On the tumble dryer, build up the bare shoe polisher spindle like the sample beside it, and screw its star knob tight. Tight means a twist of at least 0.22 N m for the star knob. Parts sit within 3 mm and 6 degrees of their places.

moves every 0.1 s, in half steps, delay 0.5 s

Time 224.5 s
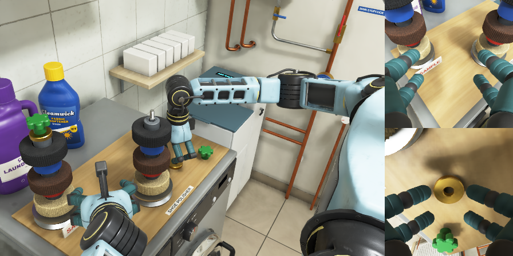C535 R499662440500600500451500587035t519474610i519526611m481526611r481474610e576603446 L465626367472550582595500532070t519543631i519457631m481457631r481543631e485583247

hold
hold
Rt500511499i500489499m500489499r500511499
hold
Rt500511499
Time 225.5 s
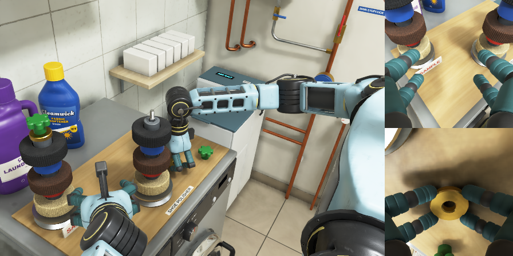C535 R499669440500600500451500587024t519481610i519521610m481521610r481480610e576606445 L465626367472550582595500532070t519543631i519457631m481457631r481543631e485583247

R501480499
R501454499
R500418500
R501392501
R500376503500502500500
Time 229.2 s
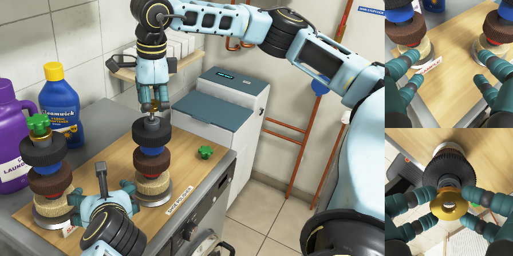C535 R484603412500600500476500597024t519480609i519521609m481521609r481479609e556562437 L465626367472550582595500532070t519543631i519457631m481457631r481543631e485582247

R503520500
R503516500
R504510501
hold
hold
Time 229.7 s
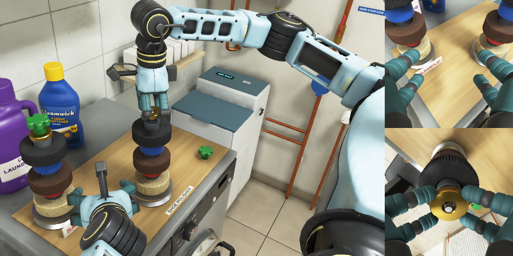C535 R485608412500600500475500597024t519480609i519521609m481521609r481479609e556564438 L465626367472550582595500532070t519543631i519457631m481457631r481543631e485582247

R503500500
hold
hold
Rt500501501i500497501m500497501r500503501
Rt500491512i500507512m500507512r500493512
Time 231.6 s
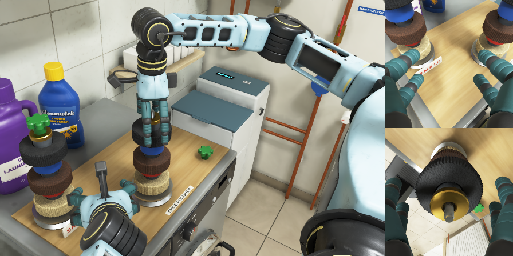C535 R485611412500600500476500597112t518434631i519565631m481565631r481434631e556566439 L465626367472550582595500532070t519543631i519457631m481457631r481543631e485582247

R589550589500482497500t500511500i500489500m500488500r500511500e599526543
R579564588500482497500t500512500i500488500m500488500r500511500e592528534
R572574587500484497500t500512500i500488500m500488500r500512500e586530525
R564584581501486499500t500506500i500493500m500494500r500507500
R556596574500486500500t500504500i500493500m500493500r500507500
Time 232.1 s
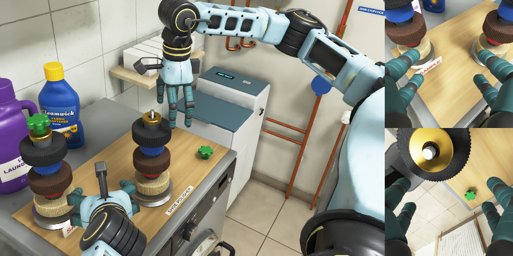C535 R499607422499600500467500595091t519447631i519553631m481553631r481446631e570566448 L465626367472550582595500532070t519543631i519457631m481457631r481543631e485582247

R545606561500488500500t500503500
R533610544500492500500t500504500i500495500m500494500r500505500
R521600528t500509498i500487498m500488498r500513498
R512584514503498500500t500503499i500495499m500495499r500505499
R506558505t500499500i500501500m500502500r500499500
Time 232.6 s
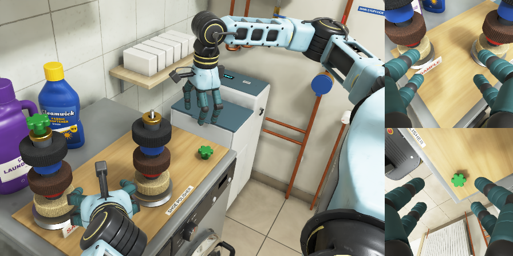C535 R515621441500600500456500590058t519464631i519538631m481538631r481462631e590572456 L465626367472550582595500532070t519543631i519457631m481457631r481543631e485583247

R503530500500498500500m500505501
R501510499
hold
hold
R501514499i500499500m500499500r500501500
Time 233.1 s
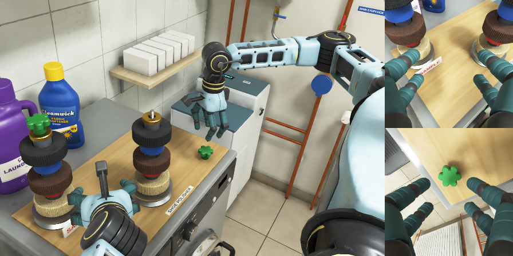C535 R522643451500600499451501587041t519471630i519528630m481528630r481472630e598579457 L465626367472550582595500532070t519543631i519457631m481457631r481543631e485583247

R501530499t500505499i500493499m500493499r500508499
R501542499t500503500i500497500m500498500r500503500
R501546499t500506499i500491498m500490498r500509498
R501544499t500500501i500501500m500501500r500499500
R501540499
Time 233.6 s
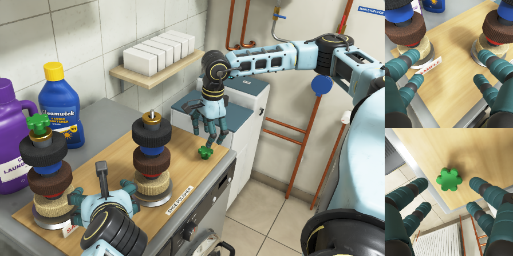C535 R522647451500600499450501587049t519467631i519533631m481532631r481467631e598581457 L465626367472550582595500532070t519543631i519457631m481457631r481543631e485583247

R503532500i500504501m500504501r500496501
R501522499t500499500i500502501
R501512499
R501504499
hold
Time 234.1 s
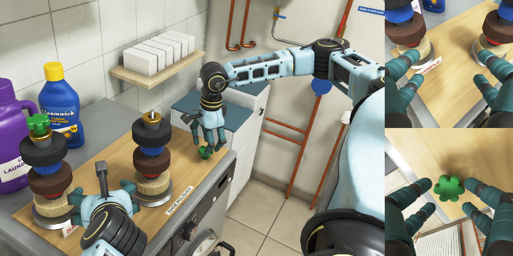C535 R522656451501600499450501587039t519472631i519527630m481526630r481473630e596583457 L465626367472550582595500532070t519543631i519457631m481457631r481543631e485583247

Rt500506500i500494500m500494500r500506500
Rt500512500i500488500m500488500r500512500
Rt500512500i500488500m500488500r500512500
Rt500502499i500497499m500497499r500503499
Rt500506498i500489497m500489497r500510497
Rt500512495i500480492m500481492r500519492
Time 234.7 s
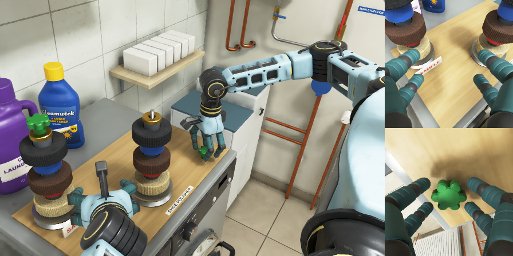C535 R522660451501600499450501587044t519470631i519530631m481530631r481470631e596585456 L465626367472550582595500532070t519543631i519457631m481457631r481543631e485583247

Rt500516494i500476490m500476490r500524490
Rm500478491
hold
Rr500522491
Rt500514495
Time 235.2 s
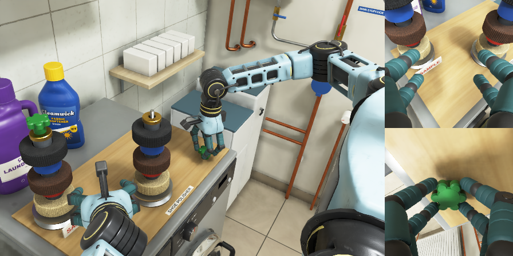C535 R522660451500600499450501587024t519480630i519520631m481520631r481480631e596585456 L465626367472550582595500532070t519543631i519457631m481457631r481543631e485583247

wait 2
R501476499
R500452497
R498418496500496500500e500468503
R497394494500492500500
R492378488500486500500
R487372482500480500500
R479372475501470499500
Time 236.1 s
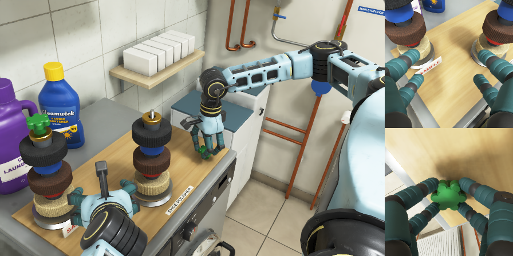C535 R522659451500600499450501587022t519481630i519519630m481518630r481481630e596585456 L465626367472550582595500532070t519543631i519457631m481457631r481543631e485583247

R473374470501464499500
R469384466501458499500
R466396460500456500500
R465406459499454499500
R462412456499454499500
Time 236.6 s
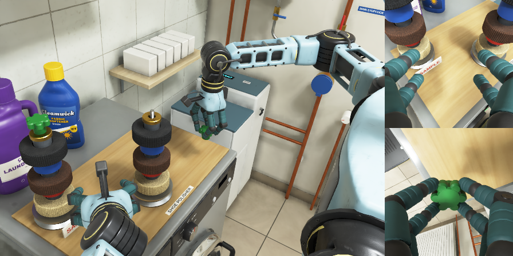C535 R520637449500600500444500583022t519481630i519519630m481518630r481481630e597577457 L465626367472550582595500532070t519543631i519457631m481457631r481543631e485583247

R459420453500454500500e443462479
R454428449500454500500
R450436445500454500500
R444446440500454500500
R440458433500454500500
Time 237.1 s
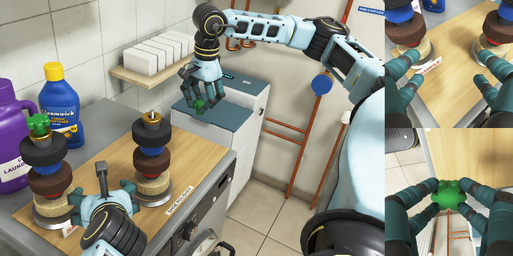C535 R513613442500600500422500563022t519481630i519519630m481518630r481481630e588570455 L465626367472550582595500532070t519543631i519457631m481457631r481543631e485583247

R435468429500454500500
R432478426500454503500
R434484424500458503500
R441490434500464503500
R454494446500472500500
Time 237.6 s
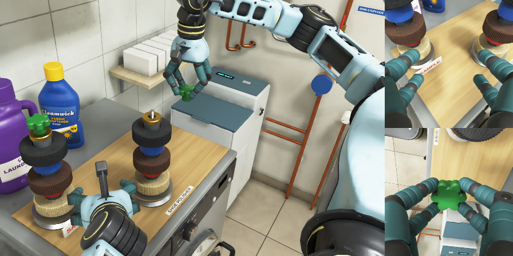C535 R503598431501600500405501532022t519481630i519519630m481518630r481481630e574563450 L465626367472550582595500532070t519543631i519457631m481457631r481543631e485583247

R473498467500482500500
R490498485
hold
R503498503500500503500
hold
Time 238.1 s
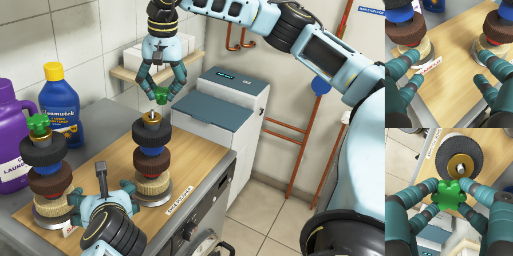C535 R488593416501600500400501501022t519481630i519519630m481518630r481481630e558559438 L465626367472550582595500532070t519543631i519457631m481457631r481543631e485583247

hold
R503504500500486500500
R504510501500474500500
R504514501500476500500
R504516501
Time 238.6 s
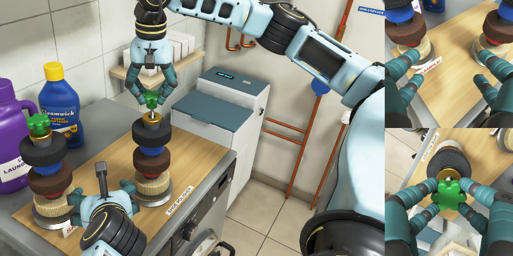C535 R485593412501600500400501493022t519481630i519519630m481518630r481481630e554559435 L465626367472550582595500532070t519543631i519457631m481457631r481543631e485583247

R504518501
R503518500
R503516500
R503514500
hold
